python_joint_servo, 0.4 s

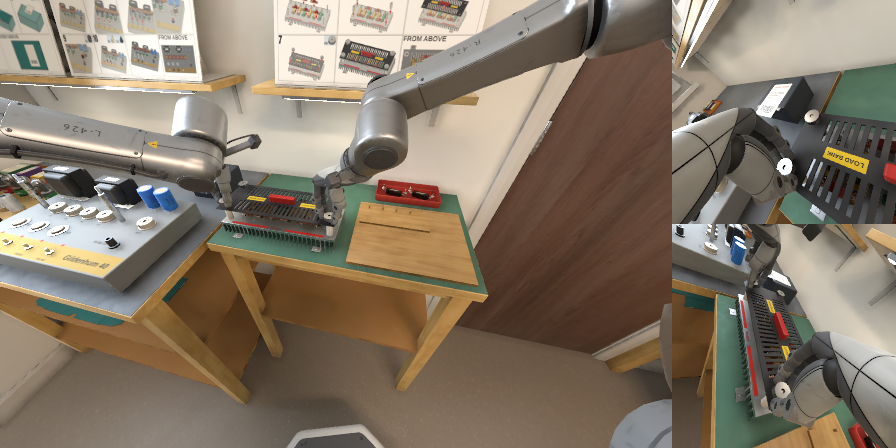R joints 126 53 -115 111 -88 34 -127, 547 -27 95, -1 1 -100, 84 55 -1, 18, tips 16 34 134, 26 68 136, 7 69 135, -11 44 66. L joints 110 66 -105 124 71 -83 119, 633 234 95, 0 1 -100, -79 -61 0, 18, tips 16 -34 134, 26 -67 135, 7 -69 135, -11 -44 66. Torso joints 564. Base. Head -5 41. Camera 141 -9 421, 75 -6 -65, -8 -100 0
right.servo_j([2.201, 0.929, -2.011, 1.942, -1.537, 0.591, -2.220])
right.gripper.move(0.018)
right.move_thumb(0.016, 0.034, 0.134)
right.move_index(0.026, 0.068, 0.136)
right.move_middle(0.007, 0.069, 0.135)
right.move_ring(-0.011, 0.044, 0.066)
left.servo_j([1.916, 1.149, -1.830, 2.172, 1.239, -1.442, 2.080])
left.gripper.move(0.018)
left.move_thumb(0.016, -0.034, 0.134)
left.move_index(0.026, -0.067, 0.135)
left.move_middle(0.007, -0.069, 0.135)
left.move_ring(-0.011, -0.044, 0.066)
torso.move(0.564)
base.move(0.000, 0.000, 0.000)
head.move(-0.082, 0.708)

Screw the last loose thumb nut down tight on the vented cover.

right.servo_j([2.384, 0.649, -2.106, 1.892, -1.529, 0.987, -1.265])
right.gripper.move(0.003)
right.move_thumb(0.017, 0.051, 0.129)
right.move_index(0.024, 0.058, 0.133)
right.move_middle(0.007, 0.061, 0.132)
right.move_ring(-0.011, 0.045, 0.062)
left.servo_j([1.855, 1.369, -1.834, 2.188, 1.197, -0.844, 1.144])
left.gripper.move(0.002)
left.move_thumb(0.017, -0.049, 0.130)
left.move_index(0.024, -0.059, 0.133)
left.move_middle(0.006, -0.061, 0.132)
left.move_ring(-0.011, -0.045, 0.062)
base.move(0.000, 0.000, -0.001)
